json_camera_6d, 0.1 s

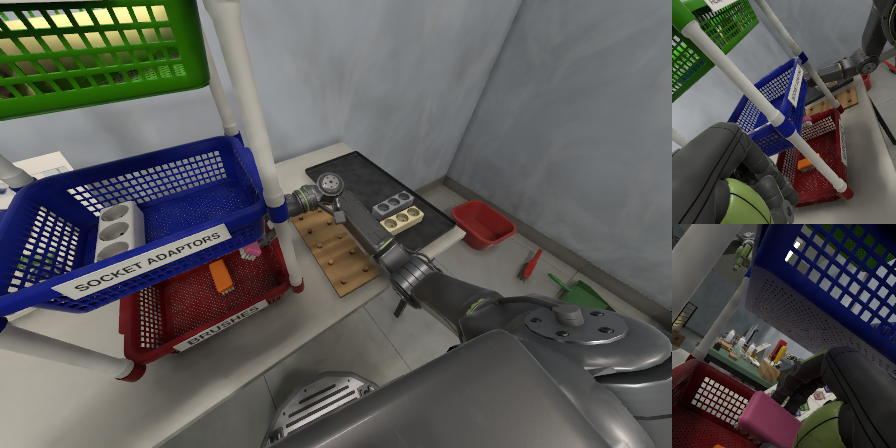R -192 38 504, -63 75 18, -57 -30 -77, 31, tips 15 21 125, 24 67 125, 6 66 126, -10 43 56, -22 42 51. L -458 181 91, 19 46 87, -58 76 -28, 0, tips 21 -44 80, 17 -48 124, 6 -44 74, -10 -40 66, -22 -39 59. Base. Head -22 48. Camera 531, 0 -67 -74
{"right": {"position": [-0.192, 0.038, 0.504], "rotation": [0.525, 0.587, -0.616, -0.570, -0.296, -0.767], "gripper": 0.031, "thumb": [0.015, 0.021, 0.125], "index": [0.024, 0.067, 0.125], "middle": [0.006, 0.066, 0.126], "ring": [-0.010, 0.043, 0.056], "little": [-0.022, 0.042, 0.051]}, "left": {"position": [-0.458, 0.181, 0.091], "rotation": [0.788, 0.453, -0.416, -0.585, 0.762, -0.278], "gripper": 0.000, "thumb": [0.021, -0.044, 0.080], "index": [0.017, -0.048, 0.124], "middle": [0.006, -0.044, 0.074], "ring": [-0.010, -0.040, 0.066], "little": [-0.022, -0.039, 0.059]}, "base": [0.000, 0.000, 0.000], "head": [-0.385, 0.838]}

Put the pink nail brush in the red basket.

{"right": {"position": [-0.220, 0.066, 0.511], "rotation": [0.532, 0.595, -0.602, -0.652, -0.164, -0.740], "gripper": 0.017, "thumb": [0.016, 0.036, 0.121], "index": [0.023, 0.060, 0.124], "middle": [0.006, 0.059, 0.123], "ring": [-0.010, 0.044, 0.056], "little": [-0.022, 0.042, 0.051]}, "left": {"position": [-0.457, 0.181, 0.091], "rotation": [0.788, 0.453, -0.417, -0.585, 0.762, -0.278], "gripper": 0.000, "thumb": [0.022, -0.045, 0.081], "index": [0.017, -0.048, 0.125], "middle": [0.006, -0.044, 0.074], "ring": [-0.010, -0.040, 0.066], "little": [-0.022, -0.038, 0.060]}, "base": [0.000, 0.000, 0.000], "head": [-0.384, 0.837]}
